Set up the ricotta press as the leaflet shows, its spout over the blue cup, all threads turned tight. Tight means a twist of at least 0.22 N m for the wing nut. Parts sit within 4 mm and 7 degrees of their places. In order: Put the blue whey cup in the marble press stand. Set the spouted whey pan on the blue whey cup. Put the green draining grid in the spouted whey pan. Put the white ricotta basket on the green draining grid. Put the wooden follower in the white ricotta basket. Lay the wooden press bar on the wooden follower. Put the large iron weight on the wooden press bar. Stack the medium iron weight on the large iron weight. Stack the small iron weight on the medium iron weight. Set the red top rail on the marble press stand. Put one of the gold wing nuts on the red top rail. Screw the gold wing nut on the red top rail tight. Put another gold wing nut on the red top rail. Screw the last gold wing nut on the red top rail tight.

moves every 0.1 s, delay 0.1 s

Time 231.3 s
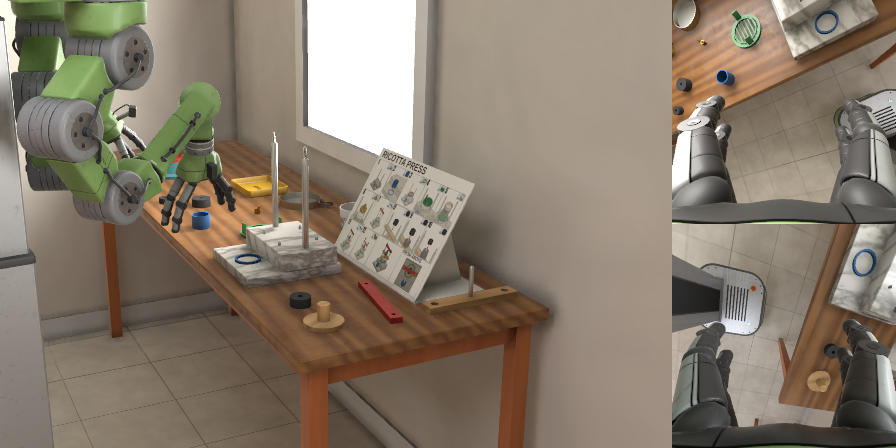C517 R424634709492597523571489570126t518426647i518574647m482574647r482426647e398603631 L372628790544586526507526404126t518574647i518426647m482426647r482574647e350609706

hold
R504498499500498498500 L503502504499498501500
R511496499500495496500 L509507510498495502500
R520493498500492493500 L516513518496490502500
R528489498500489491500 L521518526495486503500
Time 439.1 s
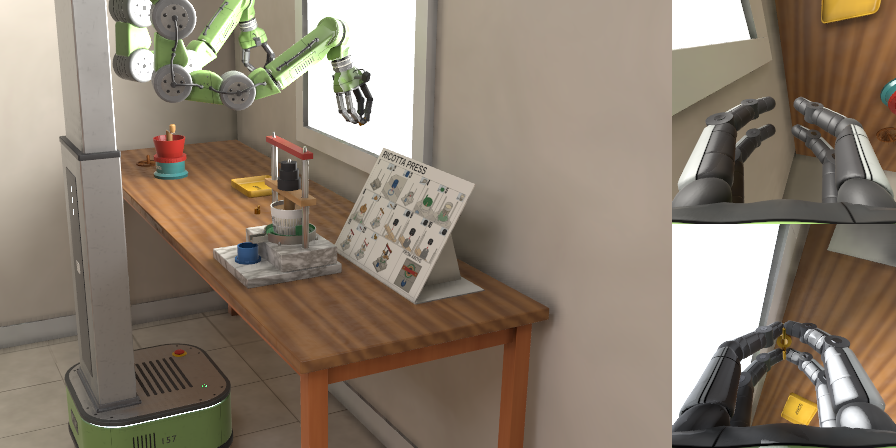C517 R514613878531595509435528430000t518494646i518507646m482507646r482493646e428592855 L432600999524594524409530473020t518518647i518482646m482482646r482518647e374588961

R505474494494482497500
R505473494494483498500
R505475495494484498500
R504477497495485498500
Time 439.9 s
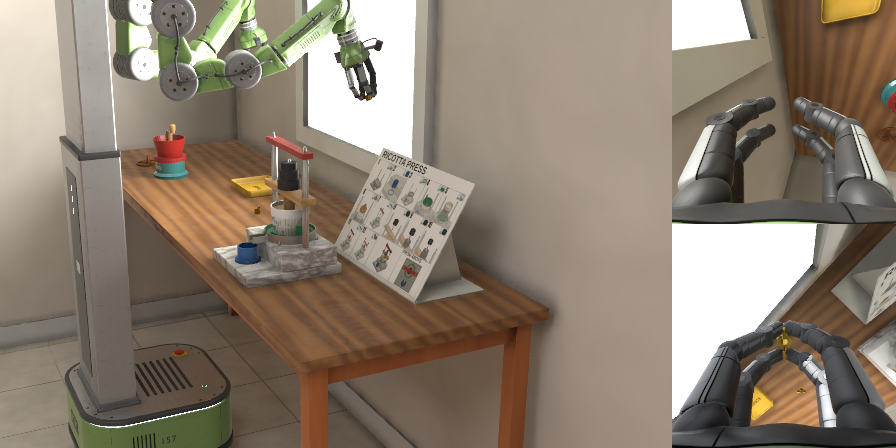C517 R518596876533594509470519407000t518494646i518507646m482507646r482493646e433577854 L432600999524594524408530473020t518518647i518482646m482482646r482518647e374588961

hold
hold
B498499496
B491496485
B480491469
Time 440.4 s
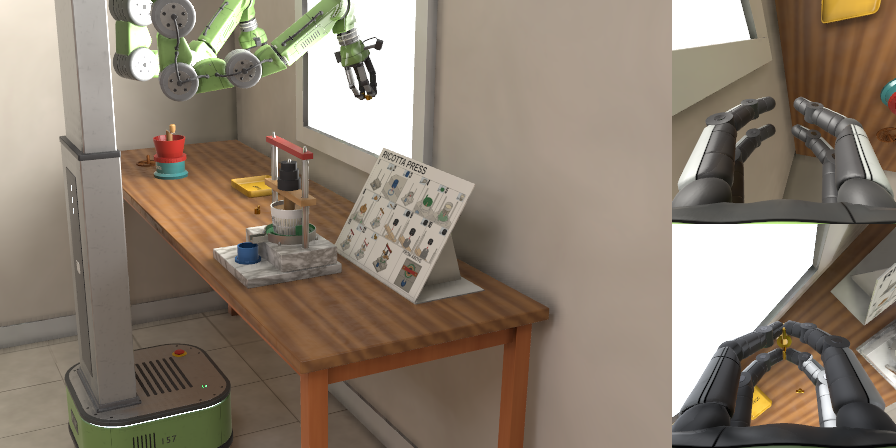C517 R518596875533594508470519406000t518494646i518507646m482507646r482493646e433577854 L433600999524594524408530473020t518518647i518482646m482482646r482518647e374588961

B469486454
B461483441
B455481432
B452480427
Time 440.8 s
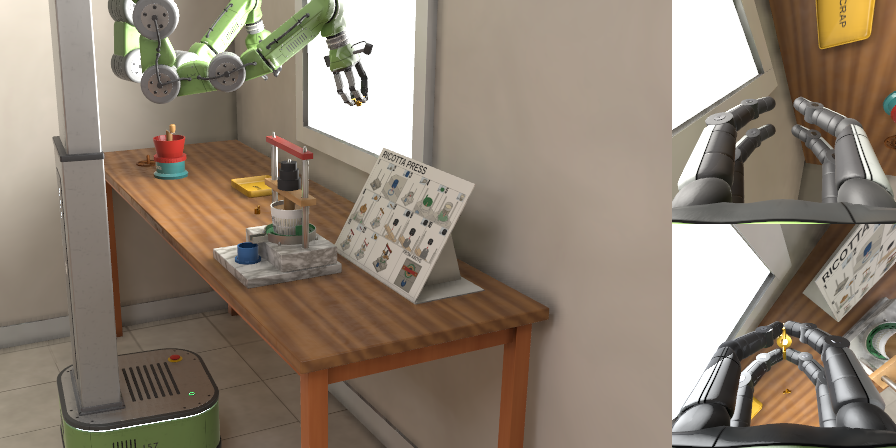C517 R509596846533594504459518411000t518494646i518507646m482507646r482493646e421577835 L441600999526594521406530484020t518518647i518482646m482482646r482518647e376588948

B452480428
B455482432
B461484441
B470487453
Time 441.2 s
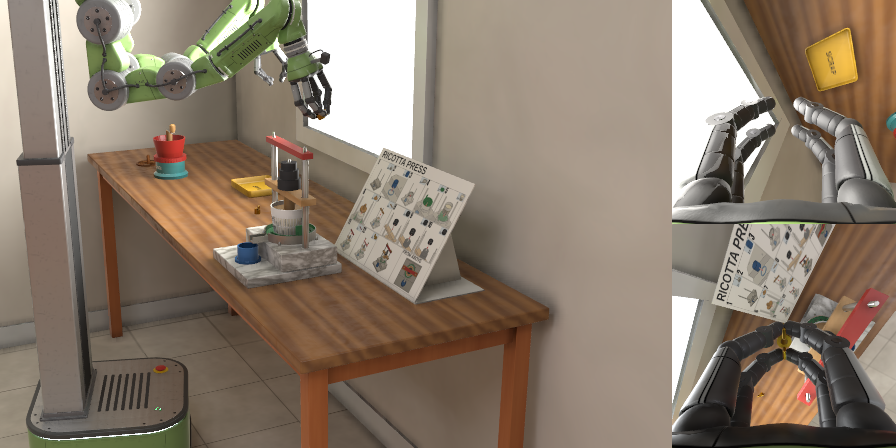C517 R483596797534594498442519421000t518494646i518507646m482507646r482493646e396577806 L449599960530594515405530504020t518518647i518482646m482482646r482518647e375588925

B480491468
B490496484
hold
hold
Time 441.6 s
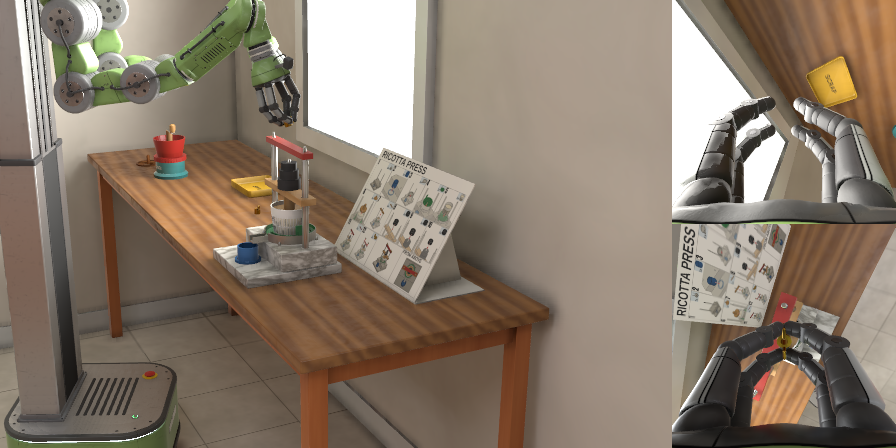C517 R467596776534594494434519427000t518494646i518507646m482507646r482493646e382577794 L449599943532594512406530514020t518518647i518482646m482482646r482518647e374588915

hold
hold
hold
hold
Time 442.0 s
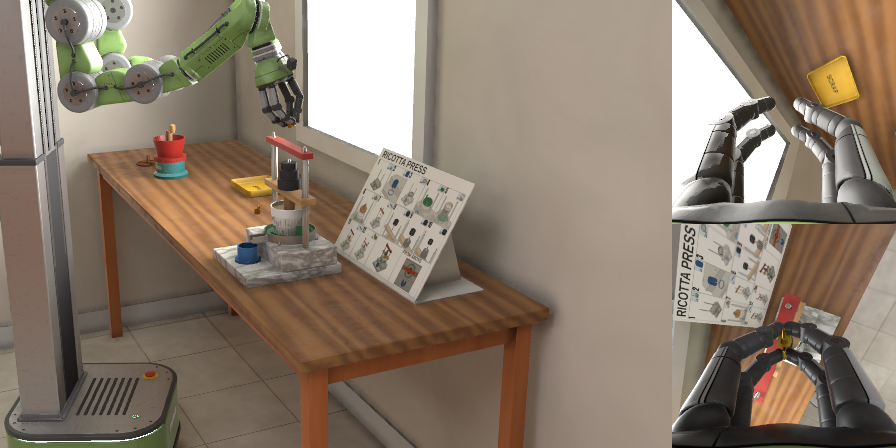C517 R469597778533594494434518427000t518494646i518507646m482507646r482493646e382577794 L451600944531594512405530513020t518518647i518482646m482482646r482518647e373588915

hold
hold
hold
hold
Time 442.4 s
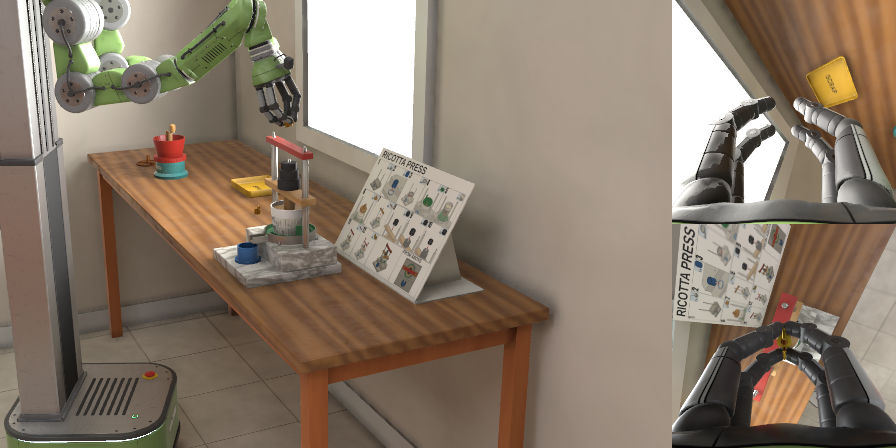C517 R468596777533594494434519427000t518494646i518507646m482507646r482493646e382577794 L450599943532594512406530514020t518518647i518482646m482482646r482518647e373588915

R501502499501500503500
R504505498501500507500
R508509496502500512500
R511512497503500515500
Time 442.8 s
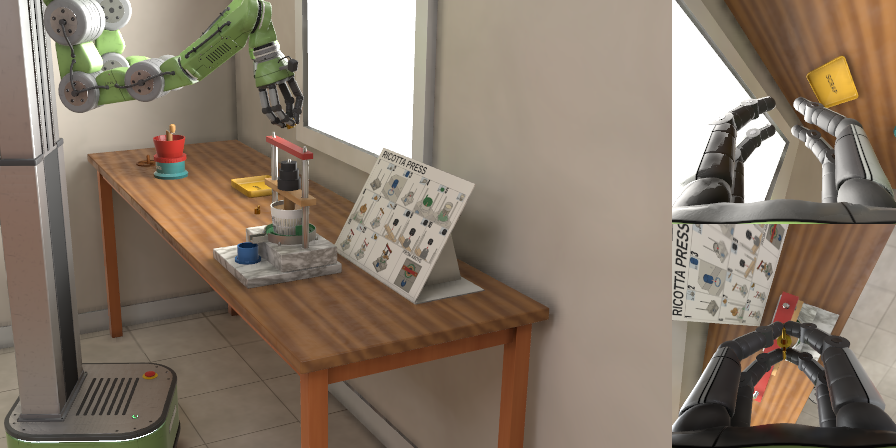C517 R469598777529596495433516427000t518494646i518507646m482507646r482493646e385575793 L450600944531594512406530513020t518518647i518482646m482482646r482518647e373588915

R512513497503500516500
R510511497502500514500
R506507498502500510500
R503504499501500506500
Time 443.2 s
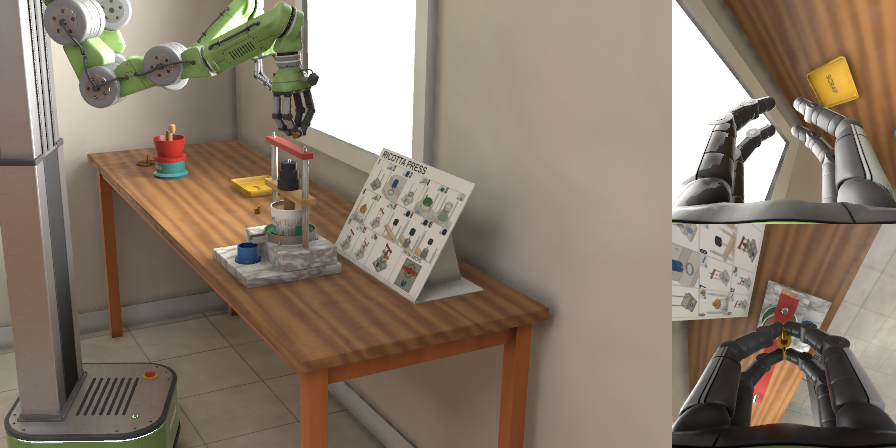C517 R474603776507600498431504428000t518494646i518507646m482507646r482493646e397565791 L450600944531594512406530514020t518518647i518482646m482482646r482518647e373588915

R500501499501500503500
R499500500500500501500
hold
R499499500
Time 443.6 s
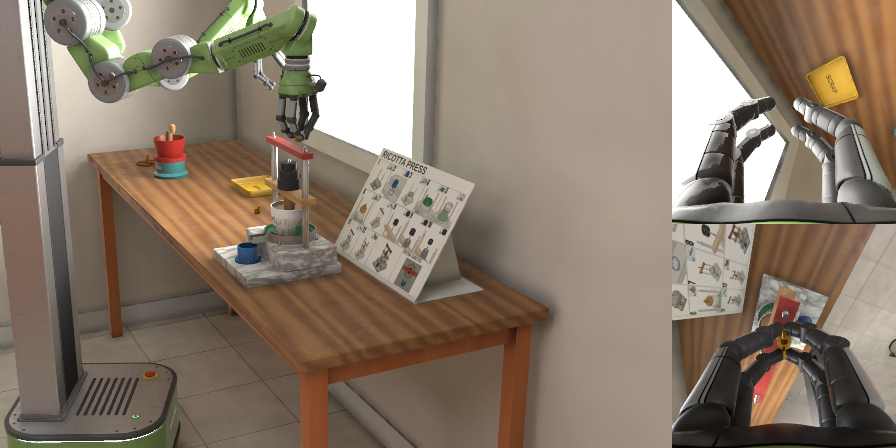C517 R475605776500600500431500428000t518494646i518507646m482507646r482493646e401561790 L450599944532594512406530514020t518518647i518482646m482482646r482518647e373588915

hold
hold
hold
hold
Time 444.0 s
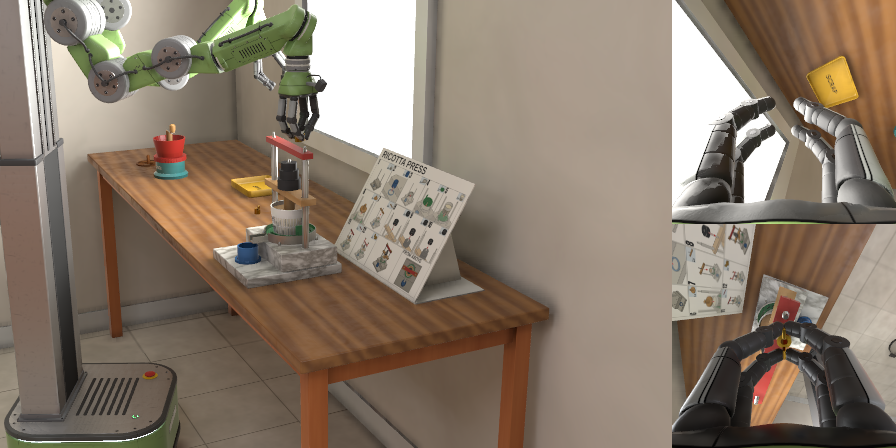C517 R475605776500600500431500428000t518494646i518507646m482507646r482493646e401561790 L450600944531594512406530513020t518518647i518482646m482482646r482518647e373588915

hold
R498499500
hold
R498499500i500470480r500530481
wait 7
R502500496
R505501492
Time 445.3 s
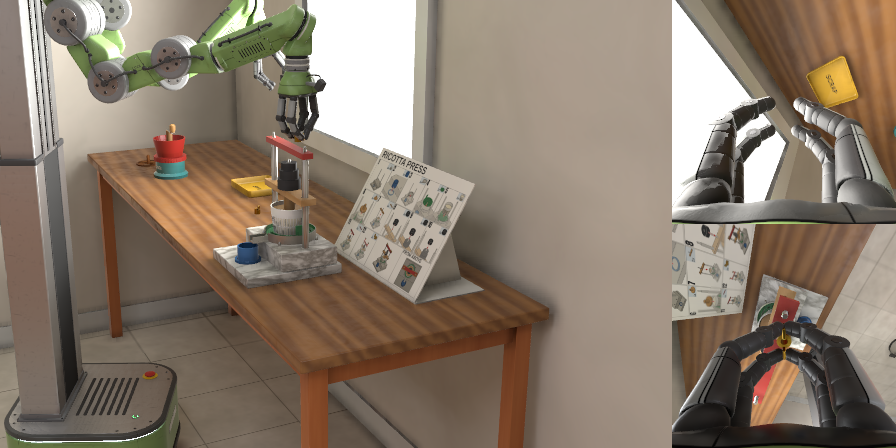C517 R475605776500600500431500428000t518494646i518507646m482507646r482493646e401561790 L450600944531594512406530513020t518518647i518482646m482482646r482518647e373588915

R507501490
R506501491
R504501493
R502502496
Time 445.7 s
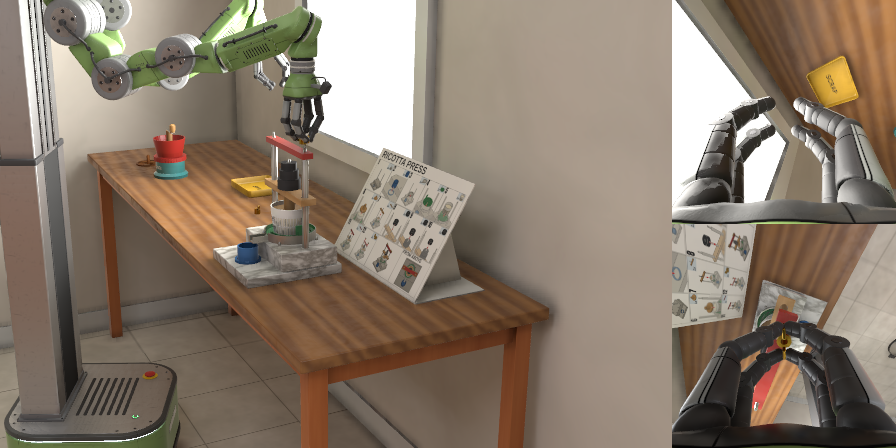C517 R478605772500600500431500428000t518494646i518507646m482507646r482493646e404560788 L450600944531594512406530514020t518518647i518482646m482482646r482518647e373588915

R501502499
R499503500
R498504500
R498505500
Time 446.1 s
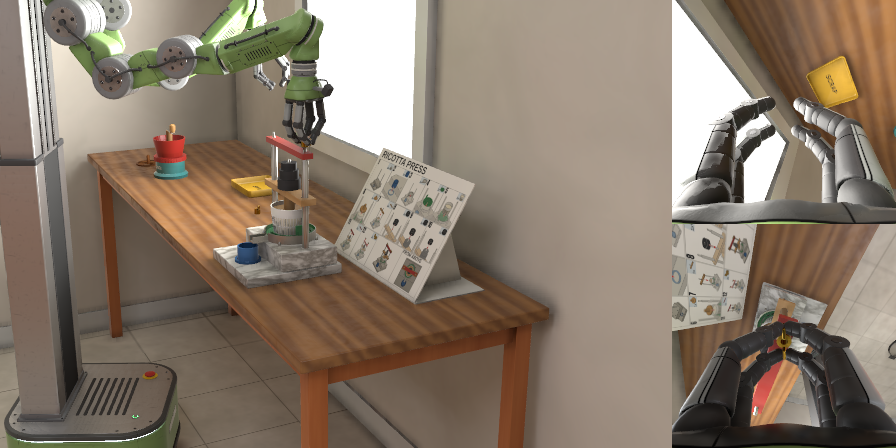C517 R478607771500600500431500428000t518494646i518507646m482507646r482493646e405561787 L450600944531594512406530513020t518518647i518482646m482482646r482518647e373588915

R499505500
R499505500
hold
R498502500
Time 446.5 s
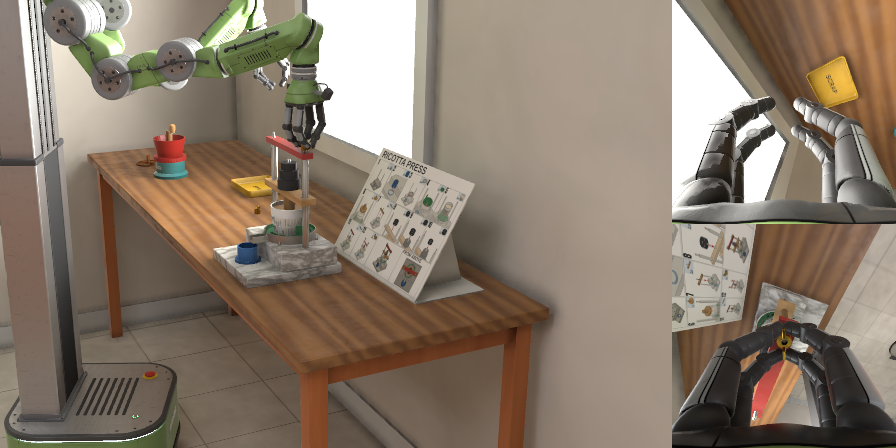C517 R479609771500600500431500428000t518494646i518507646m482507646r482493646e404563787 L450600944531594512406530513020t518518647i518482646m482482646r482518647e373588915

hold
hold
R499502500500509500500
R499502500500521500500
R499502500500534500500
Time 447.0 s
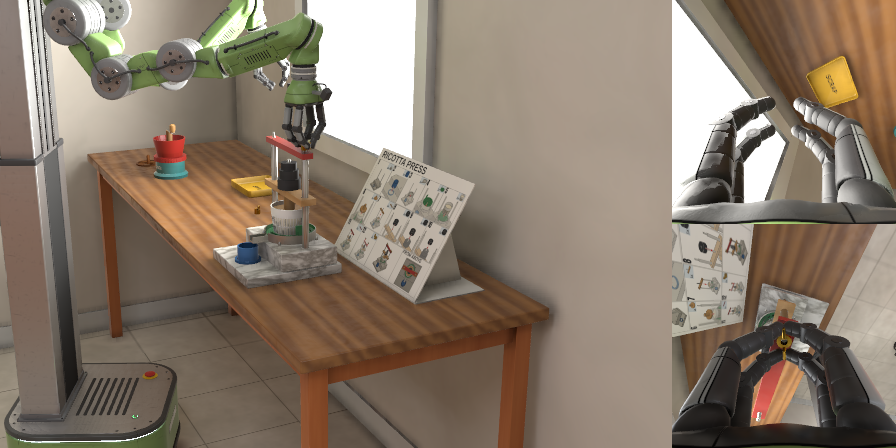C517 R479609771500600500425500434000t518494646i518507646m482507646r482493646e404563787 L450600944532594512406530513020t518518647i518482646m482482646r482518647e373588915

R499502500500544500500
R499502500500552500500
R499502499500556500500t500515492i500477487m500476487r500523488
R499502499500559500500t500505497i500491496m500491496r500508496
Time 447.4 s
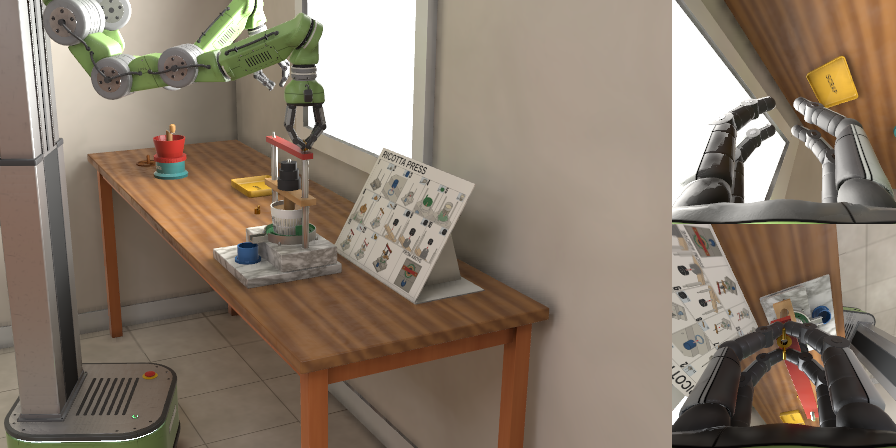C517 R479609771500600499400500492000t518494646i518507646m482507646r482493646e405566787 L450600944531594512406530513020t518518647i518482646m482482646r482518647e373588915

R499502500500560500500t500499500i500501500m500501500r500499500e504507499
R498502500501560500500t500499500e503502500
R498501500501560500500t500499500i500501500m500501500r500498500e502499500
R498500500500560500500t500498500i500502500m500501500r500498500e502498500
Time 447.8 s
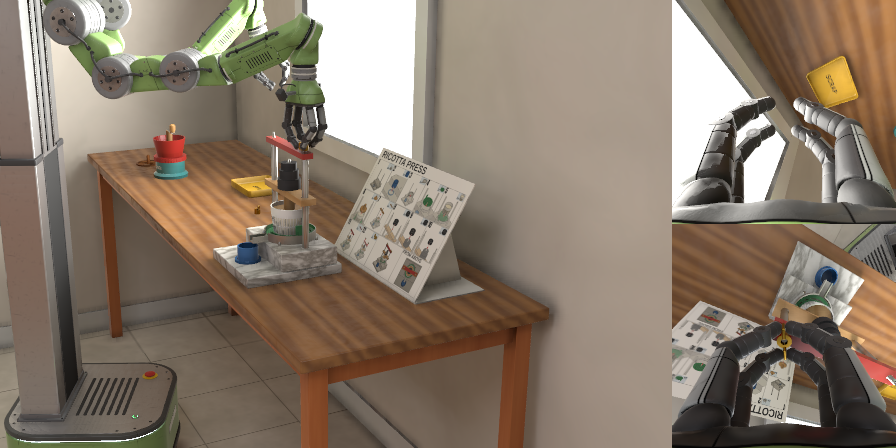C517 R479609771500600500428500569002t518491646i518509646m482510647r482492646e406569787 L450600944531594512406530513020t518518647i518482646m482482646r482518647e373588915

R498498500500559500500t500496500i500505500m500504500r500494500e502497500
R498496500500559500500t500495500m500504499e502498500
R498496500500560500500t501496500m500504499e503499499
R499497500500559500500t501497499e503499500
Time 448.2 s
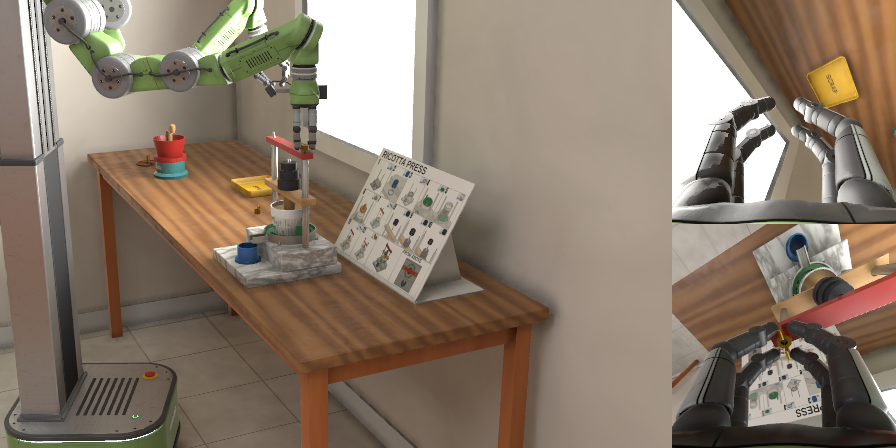C517 R478609771500600500505500600012t518485647i518513646m482516647r482487646e406568787 L450600944532594512406530513020t518518647i518482646m482482646r482518647e373588915

R499498500500559500500e502498500
R498499500500559500500t500501499i500501500m500498499e502499500
R498498500500554500500t500505498i500494498m500492497r500506498e502499500
R498493500500527500500t500513496i500483493m500481493r500517493
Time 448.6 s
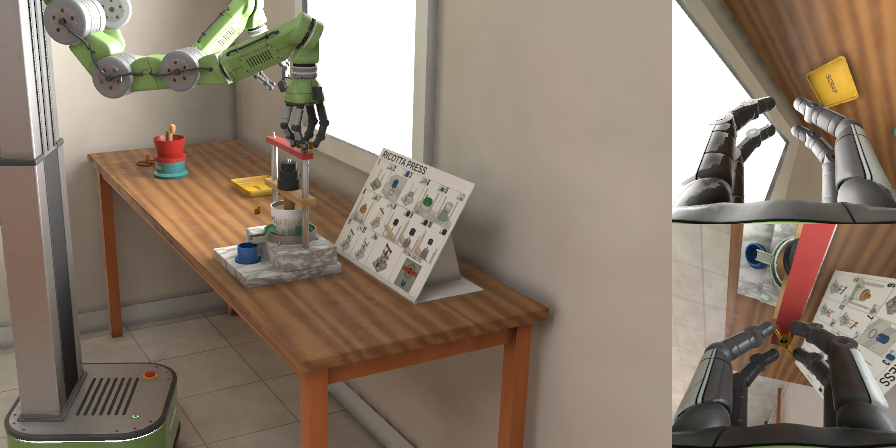C517 R479609771500600500578500563016t519482646i518514646m482518647r482486646e406568787 L450600944531594512406530513020t518518647i518482646m482482646r482518647e373588915

R498486500500495500500t500520491i500474486m500472486r500526486
R498484500500468499500t500517492i500478487m500475487r500522487
R498486500500452499500t500506498i500489495m500488494r500511495
R498491500500443500500t500492504i500513505m500509504r500488505
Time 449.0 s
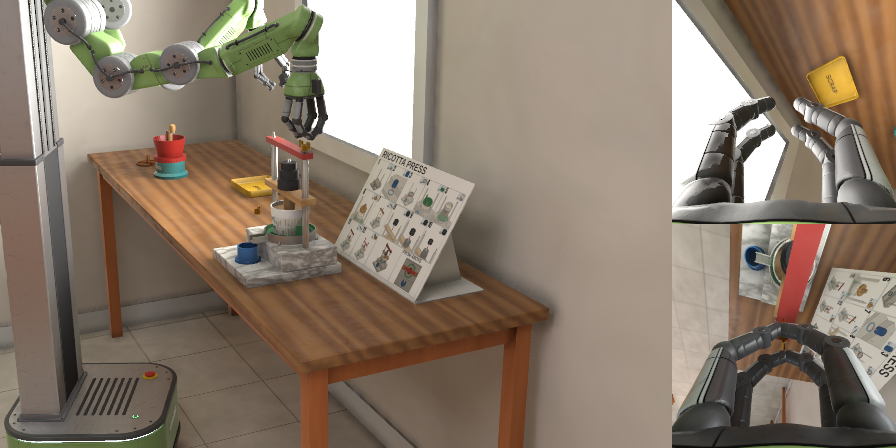C517 R479604771500600500568500573000t519493643i518502641m482506642r482497641e406564787 L450600944531594512406530513020t518518647i518482646m482482646r482518647e373588915

R498496500500440500500i500512505
R499499500500438500500m500507503
R499500500500438500500e501495500
R499499500500438500500e502500500
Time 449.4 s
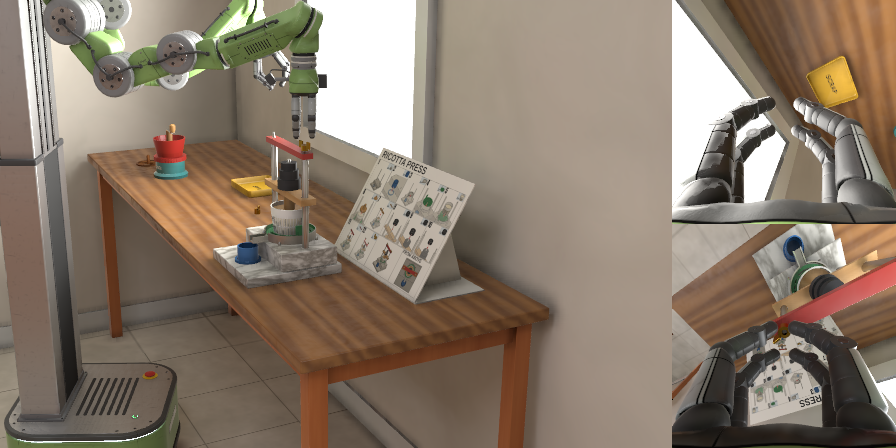C517 R479602771500600500488500599011t519486646i518513646m482514646r482487646e405558787 L450600944531594512406530513020t518518647i518482646m482482646r482518647e373588915

R498500500500438500500e502502500
R498499500500438499500e501500500
R498499500500439499500e501500500
R498499500500439500500e502500500
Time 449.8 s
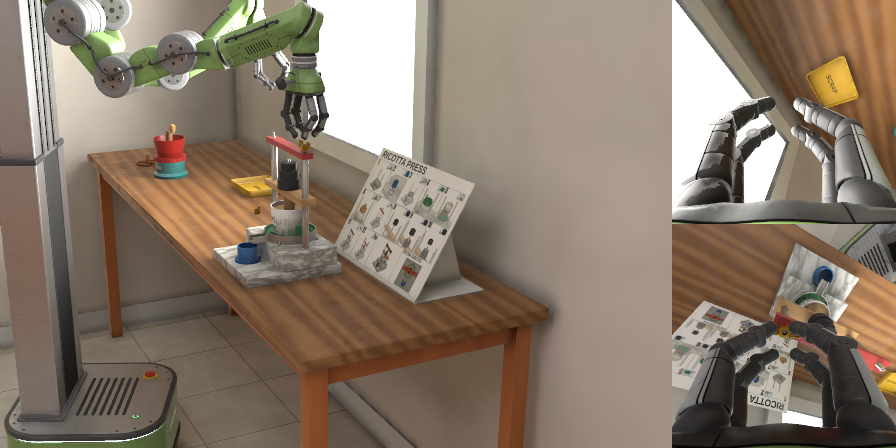C517 R479603771500600501415500553012t519485646i518514646m482514647r482486646e405558787 L450600944531594512406530514020t518518647i518482646m482482646r482518647e373588915

R498499500500438500500e502500500
R499499501500438500500e502500500
R499500500500440500500
R499504500500448499500
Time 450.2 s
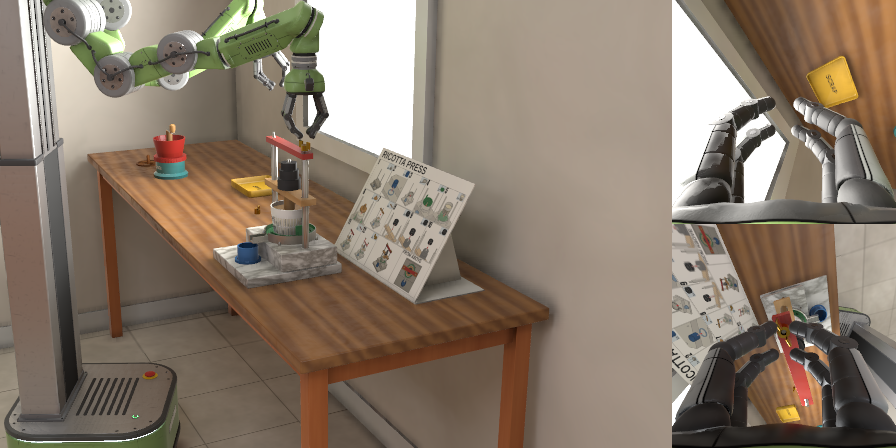C517 R479603771499600500405500468013t519485646i518514646m482514647r482486646e405558787 L450600944531594512406530513020t518518647i518482646m482482646r482518647e373588915

R498508500500460499500
R497512500500482500500
R498512501500504500500
R499509500500530500500
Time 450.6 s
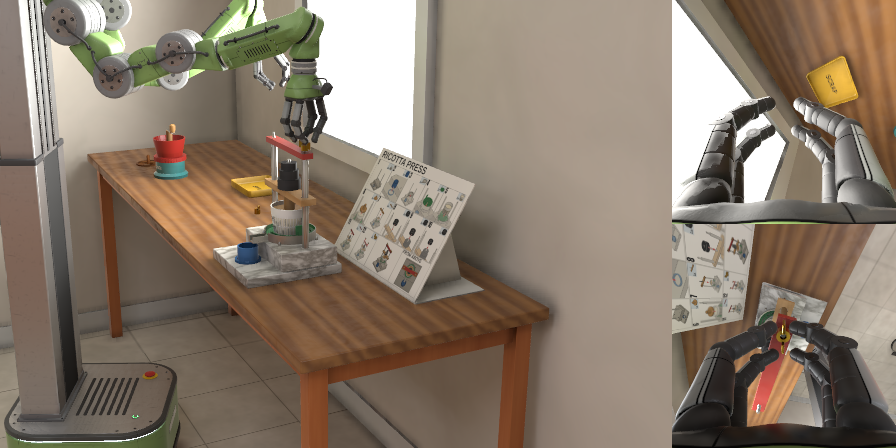C517 R478606771500600500428500431013t519485646i518514646m482514647r482486646e404558787 L450600944531594512406530513020t518518647i518482646m482482646r482518647e373588915

R499505500500548500500
R498502500500557500500
R498500500500559500500
R498499500500559500500
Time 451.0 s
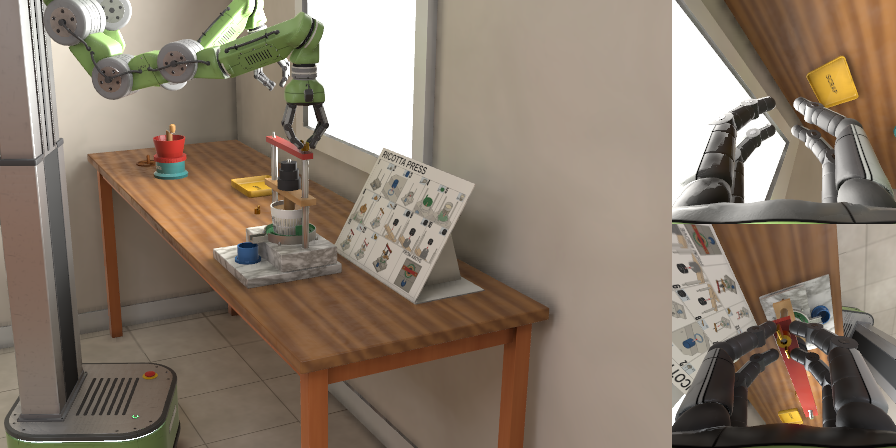C517 R479609771500600500400500491013t519485647i518514646m482515647r482486646e405563787 L450600944531594512406530514020t518518647i518482646m482482646r482518647e373588915

R499499500500560500500m500499500
R499500501500559500500t499502500e503506500
R499500501500559500500m500498499
R498499500500559500500e502500501 Le502501500
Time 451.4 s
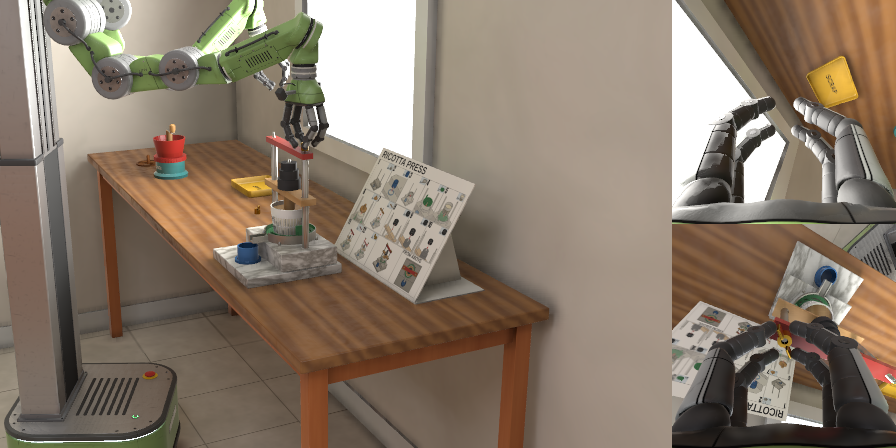C517 R479609771500600500428500569013t518485647i518514646m482516647r482486646e406568787 L450600944531594512406530513020t518518647i518482646m482482646r482518647e373588915

R498499500500559500500m500497499
R499499500500559500500
R499500500500560500500
R499499500500560500500t501501499m500497499
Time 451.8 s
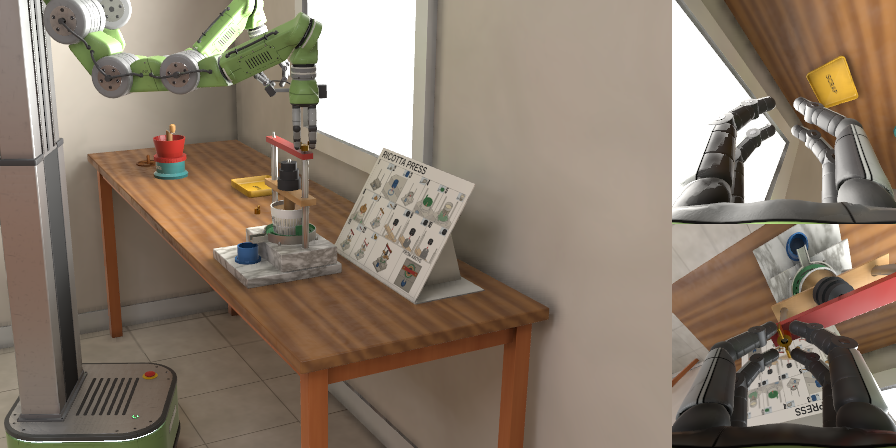C517 R479609771501600500505500600013t518485647i518514646m482516647r482486646e406570787 L450600944531594512406530513020t518518647i518482646m482482646r482518647e373588915

R498499500500559500500
R498499500500559500500m500497499
R498498500500553500500
R498492500500526500500m500497499
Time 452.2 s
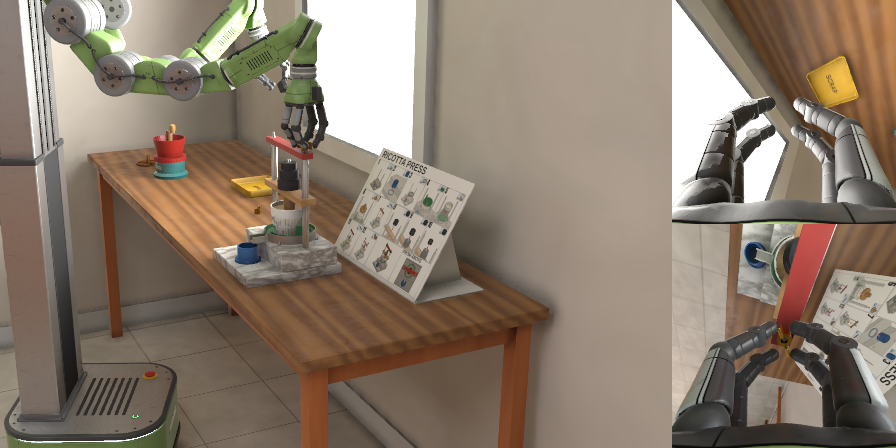C517 R479609771500600500578500562013t519485646i518514646m482515647r482486646e408574787 L450600944531594512406530513020t518518647i518482646m482482646r482518647e373588915

R498486500500495500500
R498484500500468500500
R498487501501452500500m500499500
R498492500500443500500m500501500
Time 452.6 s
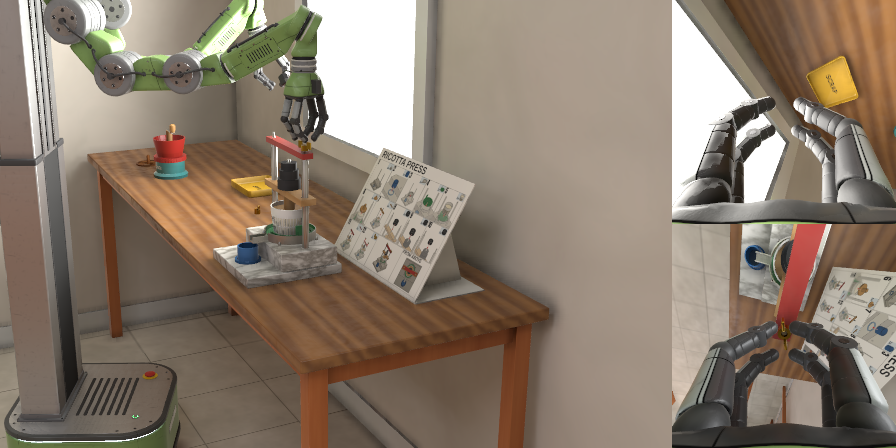C517 R479604771500600500568500573012t519486646i518514646m482513646r482486646e408570787 L450600944531594512406530513020t518518647i518482646m482482646r482518647e373588915

R498497500500440500500t500499500m500502500
R499499500500438500500m500502500
R499499500500438500500
R498499500500438500500
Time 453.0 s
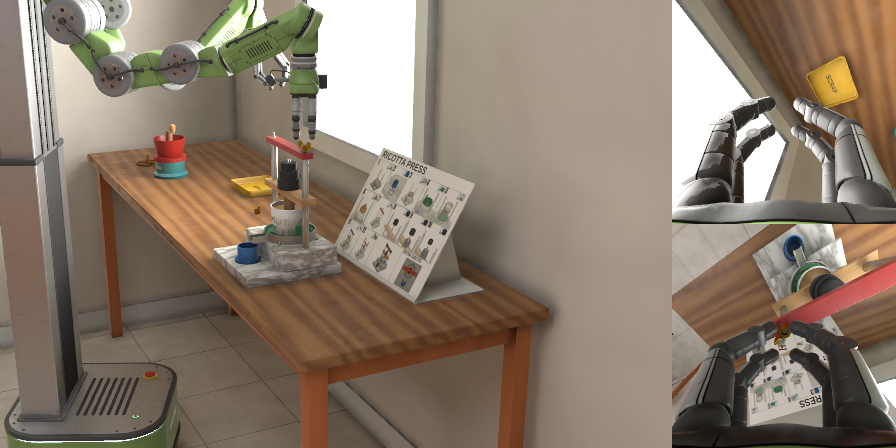C517 R479603771500600500488500599013t519485646i518514646m482514646r482486646e407564787 L450600944531594512406530513020t518518647i518482646m482482646r482518647e373588915

R498499501500438500500
R498498500500438499500
R498498500500439499500e501494501
R498499500500439500500
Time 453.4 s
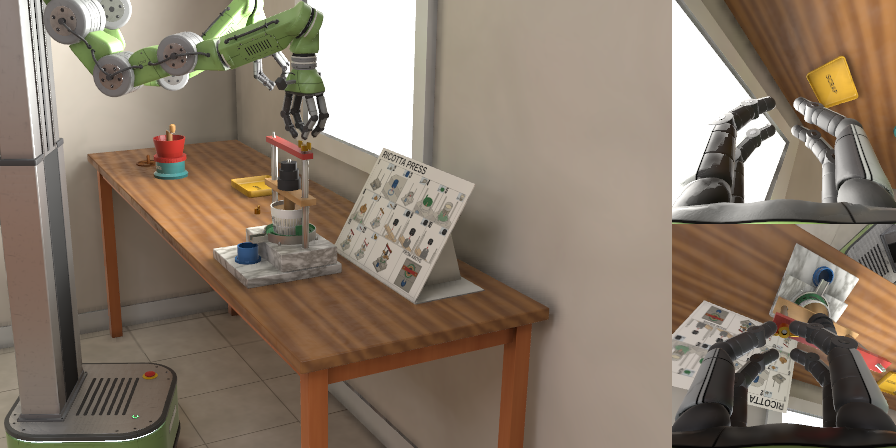C517 R478603771500600500415500553013t519485646i518514646m482515646r482486646e405559787 L450600944531594512406530513020t518518647i518482646m482482646r482518647e373588915

R499499500500438500500e502498500
R499499500500438500500e502501500
R498501500500440500500e502503500
R499503500500449499500e500503500
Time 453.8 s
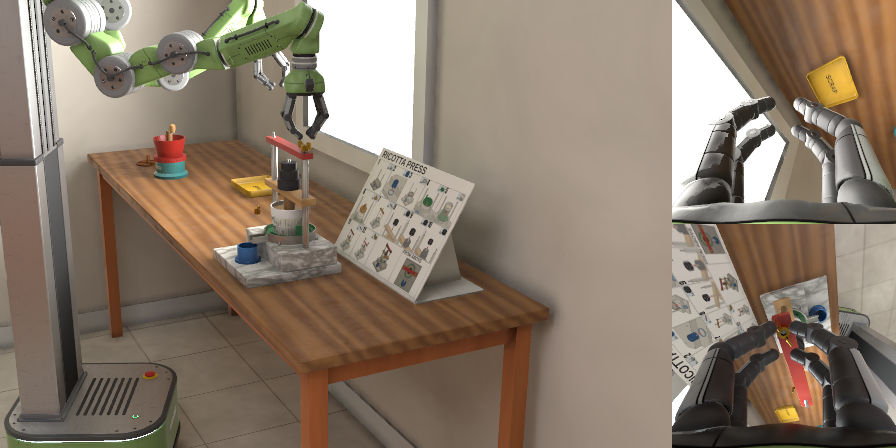C517 R479603771499600500405500468013t519485646i518514646m482515646r482486646e405558787 L450600944531594512406530513020t518518647i518482646m482482646r482518647e373588915

R498507500500459499500e500506500
R498505500500477500500e501505500
R499501500500492500500
hold
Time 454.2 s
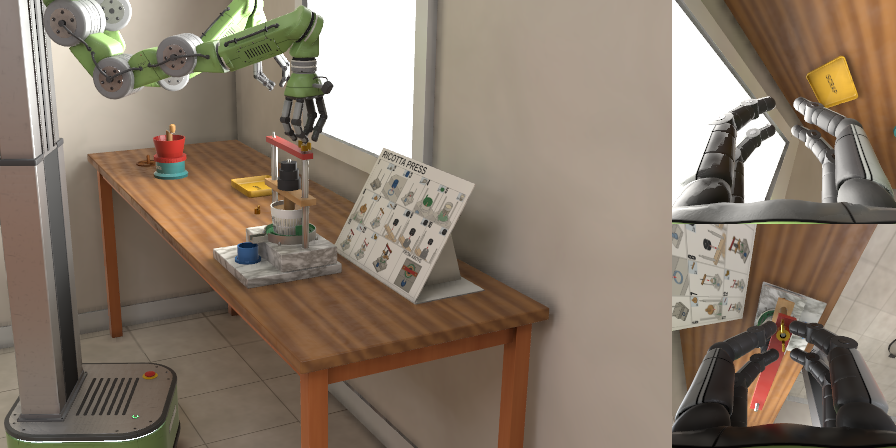C517 R478605771500600500431500428013t519485646i518514646m482515646r482486646e405560787 L450600944531594512406530513020t518518647i518482646m482482646r482518647e373588915

hold
R498506501500505500500
R498511501500513500500
R498510500500531500500
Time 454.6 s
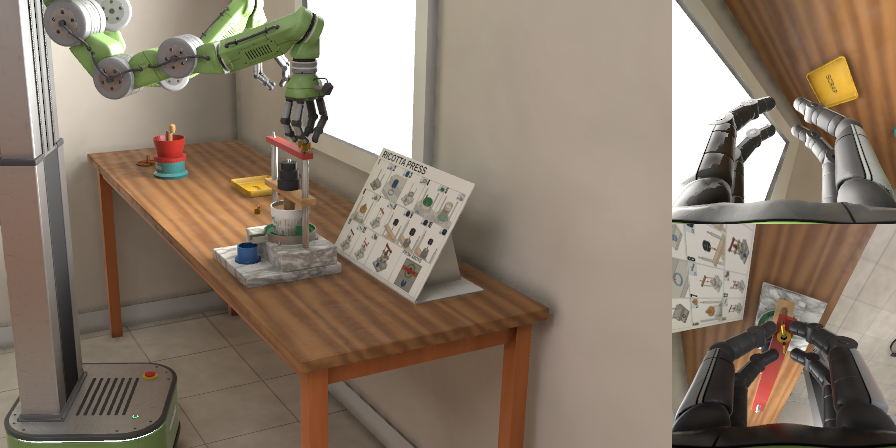C517 R479607771500600500428500431013t519485646i518514646m482515646r482486646e405561787 L450600944531594512406530513020t518518647i518482646m482482646r482518647e373588915

R498504500500548500500
R498502500500557500500
R498501500500559500500
R498500500500559500500t500501500m500499500e502505500
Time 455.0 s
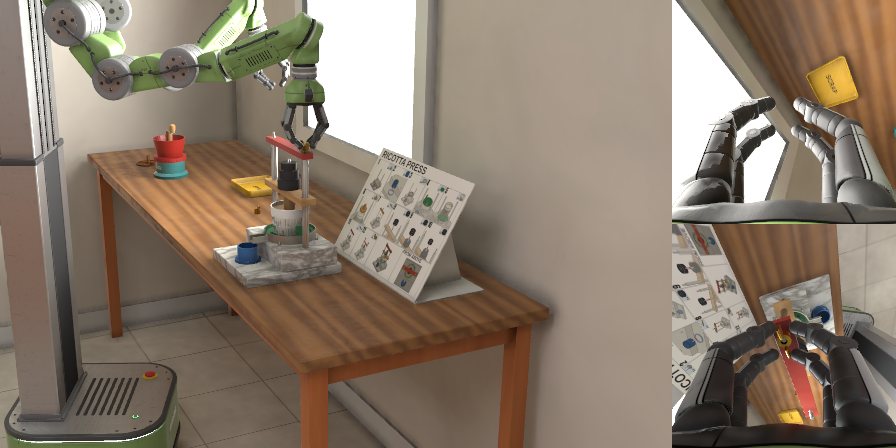C517 R479609771500600500400500492014t519484646i518514646m482516646r482486646e406566787 L450600944531594512406530513020t518518647i518482646m482482646r482518647e373588915

R499499500500559500500t499502500
R499499500500559500500m500498501e503501500
R498499500500560500500e502499500
R498499501500560500500t500502500m500497500e502499501
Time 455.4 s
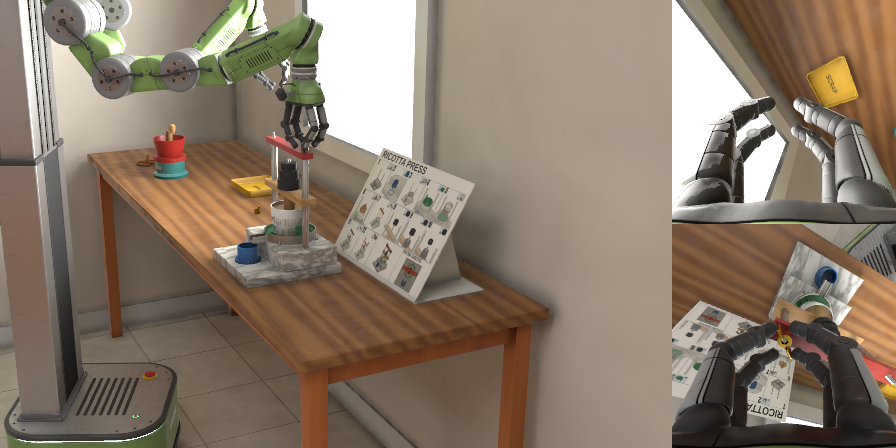C517 R479609771500600500428500569013t518485647i518514646m482516647r482486646e406569787 L450599944532594512406530514020t518518647i518482646m482482646r482518647e373588915

R499500501500559500500m500496499e503501500
R499500500500559500500e503500500
R499499500500559500500e502499500
R498499500500559500500m500497499e502499500
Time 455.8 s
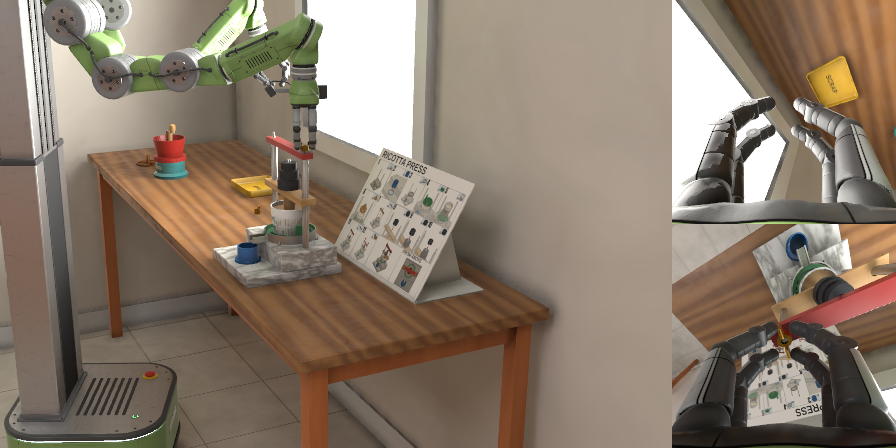C517 R479609771500600500504500600012t518486647i518514646m482515647r482486646e406569787 L450600944531594512406530513020t518518647i518482646m482482646r482518647e373588915

R498499500500559500500e503500500
R499499500500559500500e502499500
R499498500500554500500e503497500
R498492500500527500500t501501499
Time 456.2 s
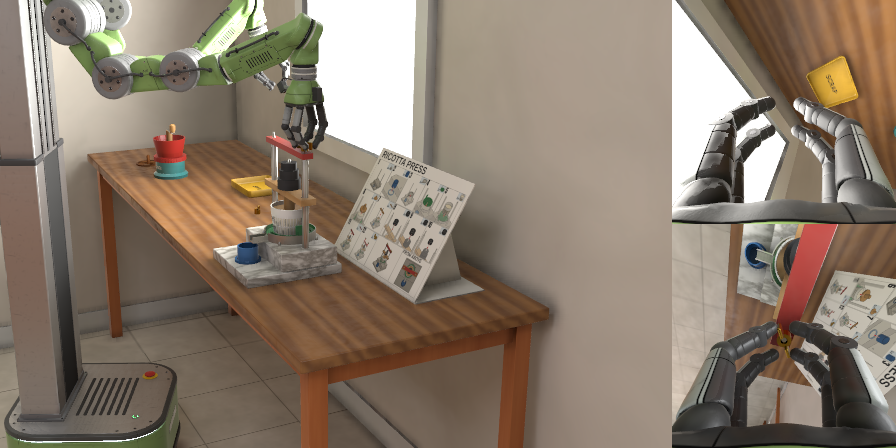C517 R479609771500600500577500563012t518486647i518514646m482514647r482486646e406569787 L450600944531594512406530513020t518518647i518482646m482482646r482518647e373588915

R498486500500496500500
R498484500500468500500
R498486500500452500500t500499500m500499499
R498492500500443500500m500501500
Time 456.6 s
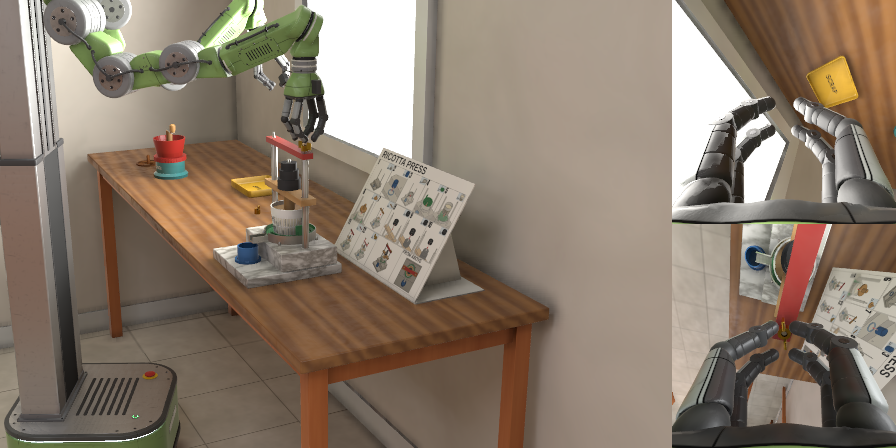C517 R479604771500600500568500574011t519487646i518514646m482513646r482486646e406564787 L450600944531594512406530514020t518518647i518482646m482482646r482518647e373588915

R499497500500440500500m500502500
R499499500500438500500
R499499500500438500500e500496500
R498499500500439500500e501501500
